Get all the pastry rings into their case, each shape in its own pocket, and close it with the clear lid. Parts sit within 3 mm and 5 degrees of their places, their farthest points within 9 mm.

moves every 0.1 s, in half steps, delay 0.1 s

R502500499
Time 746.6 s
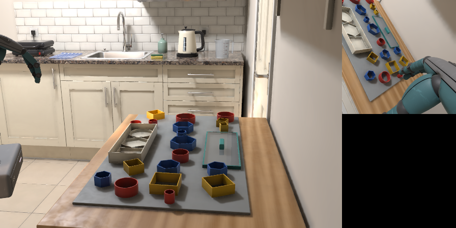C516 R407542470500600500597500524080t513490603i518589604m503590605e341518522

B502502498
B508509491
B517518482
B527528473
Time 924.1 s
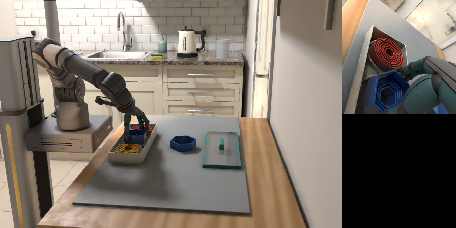C516 R468607554499600501561500579065t513501605i517578605m503579605e394541576

R502524498
R502524500
R502520500
R500512500
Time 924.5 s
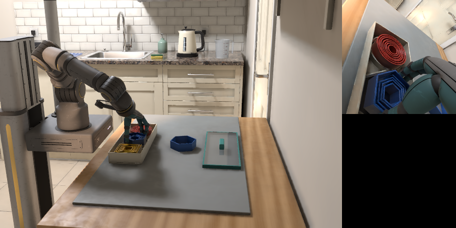C516 R468610554499600501561500579065t513501605i517578605m503579605e394543575

hold
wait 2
R502500500500502500500t499506500i500496500m500499500
Rt500502500i500499500
Rt500499500i500501500m500501500
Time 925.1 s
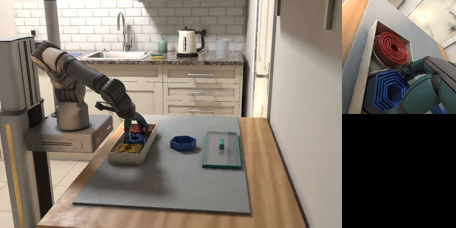C516 R468611554499600501562500579066t513501605i517579605m503579605e394543574

Rt500499500i500501500m500501500
R500496500t500498500i500502500m500502500
R500490500t500498500i500502500m500503500
R500472500t500494500i500506500m500506500
R506456499500502500500t500492499i500508499m500508500
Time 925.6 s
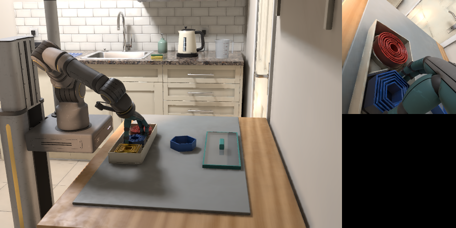C516 R468611554499600501562500579070t513498605i517581605m503581605e393543575

R536452497500506500500t500493499i500507499m500507500
R572460497500512500500
R606476495500516500500
R626488494500520498500
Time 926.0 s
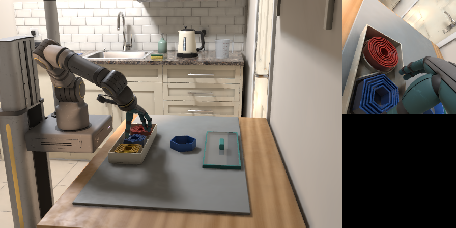C516 R473604553499600501565500576080t513490604i518590604m503589605e399542575

R634496493498522498500t500499500
R636498493498524498500
R628502494498522498500
R616504495498520498500
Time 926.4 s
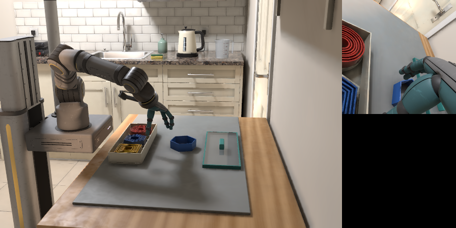C516 R493603552499600501573500569080t512489603i517590604m503590605e413548573

R594508496498516498500
R570512497498512498500
R544510498
hold
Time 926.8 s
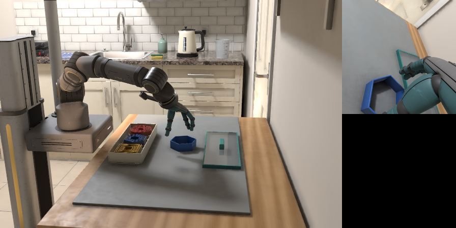C516 R506604551499600500578500563080t512489603i517590604m503590605e422553574

hold
hold
hold
R500512500
R502524500
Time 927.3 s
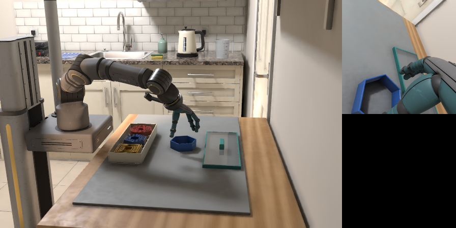C516 R509605551500600500579500562080t512489603i517590604m503590605e424555574

R502534500
R502538500
R500532500
R500526500
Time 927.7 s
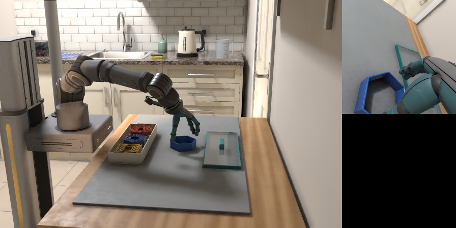C516 R509609551500600500579500562080t512489603i517590604m503590605e424556574

hold
hold
R500502500
hold
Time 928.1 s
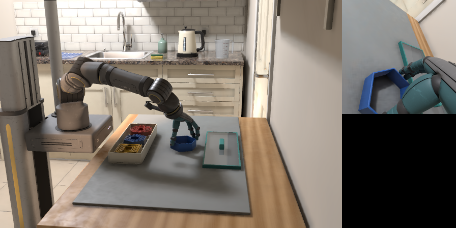C516 R509612551500600500579500562080t512489603i517590604m503590605e424557573

hold
hold
hold
hold
R498498500
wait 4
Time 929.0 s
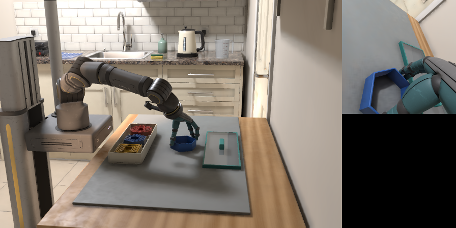C516 R509612551500600500579500562080t512489603i517590604m503590605e424556573

Rt500506501i500492501m500495500
hold
Rt500506501
Rt500500501i501500500m500495500
Rt500503501i500497501m500499500
Rt500507502i500493501m500499500
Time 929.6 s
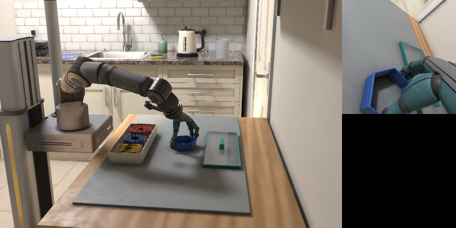C516 R509612551500600500579500562078t512493604i518584605m503584605e424556573

R502486500
R500464500t500508502m500499500
R488438501500498500500i500494501m500498500
R464420504500492500500t501507502
R430424505500486500500i499493501
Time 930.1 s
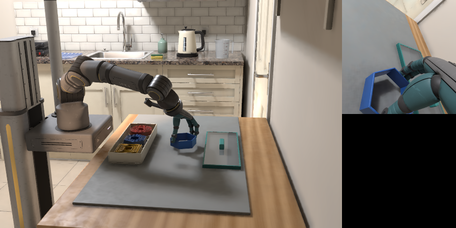C516 R509608551500600500579500562076t512494604i518582605m503584605e424555574

R396446507500480500500e413446499
R370470508500478500500
R356488510500476500500
R356498510500476502500
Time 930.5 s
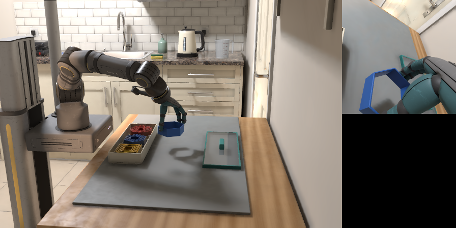C516 R493598552500600499572500569075t513494605i517582605m503583605e409545574

R364504509500478502500
R384512509502480502500
R412518507502484502500
R442522505
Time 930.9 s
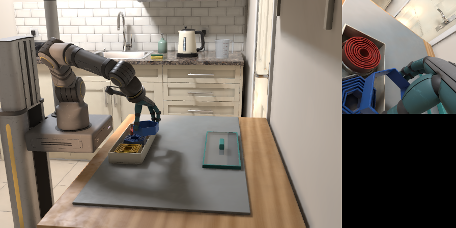C516 R473599553500600499564500577075t513494605i517582605m503583605e396540577

R470516504
R486508502500496500500
R496502500500498500500
hold
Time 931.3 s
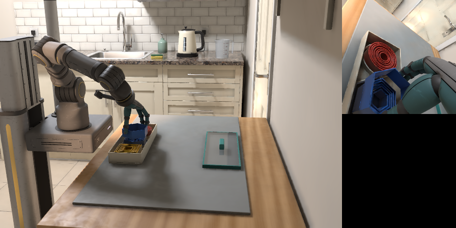C516 R468601554500600500561500579075t513494605i517582605m503583605e393539578

hold
hold
Rt499506501i500493501
R502504500
R502510500
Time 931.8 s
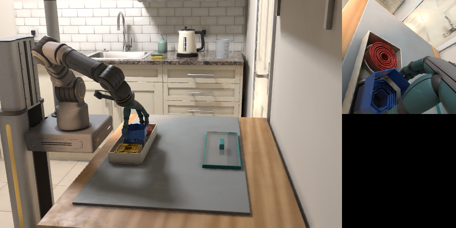C516 R468601554500600500561500579075t512494605i517582605m503583605e393539578

R502520500
R502532500
R502538500
R500542502
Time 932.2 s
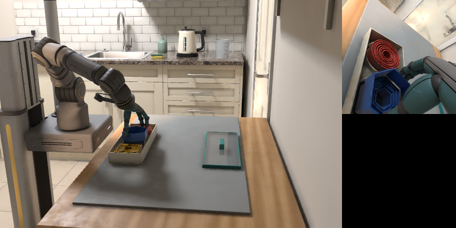C516 R468605554500600500561500579075t512494604i518581605m503583605e393541576

R500538502
R500530500
R500520500
hold
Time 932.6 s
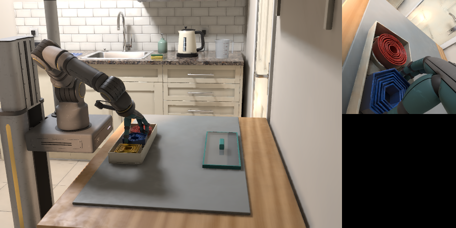C516 R468610554500600500561500579075t512494604i518581605m503583605e393542575

Rt501506501i500494501
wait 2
Rt501503501i500497501
Rt499500500i499500500m500501500
R502500500500498500500t500499500i500501500
Rt500499500i500502500m500502500
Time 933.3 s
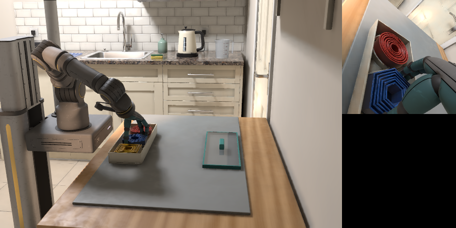C516 R468611554500600500561500579077t512493604i517582605m503583605e393542575

Rt500498500i500502500m500503500
R500498500t500498499i500503500m500504500
R500496500t500497499i500506499m500505500
R500490500t501498499
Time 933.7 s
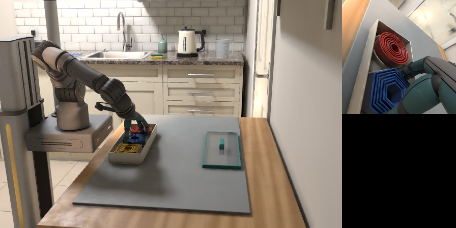C516 R468611554500600500560500580080t512491604i517586605m503587605e394542575

R500484500i500502499
R502476500
R502468500
R502462500
